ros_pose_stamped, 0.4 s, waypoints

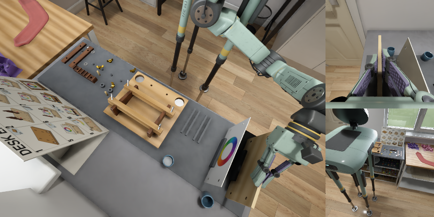R 661 423 939, 82 3 -57, 3 -100 0, 8. Base. Camera 804 170 1375, -34 -18 -92, -57 82 5
pose: {position: {x: 0.6608, y: 0.4231, z: 0.9392}, orientation: {x: -0.887, y: -0.015, z: -0.461, w: 0.008}}
gripper: {position: 0.0075}
base: {forward: 0.0000, left: 0.0000, turn_left: 0.000}

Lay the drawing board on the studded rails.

pose: {position: {x: 0.6613, y: 0.4155, z: 1.0893}, orientation: {x: -0.878, y: -0.078, z: -0.458, w: -0.116}}
gripper: {position: 0.0003}
base: {forward: -0.0001, left: -0.0001, turn_left: 0.000}
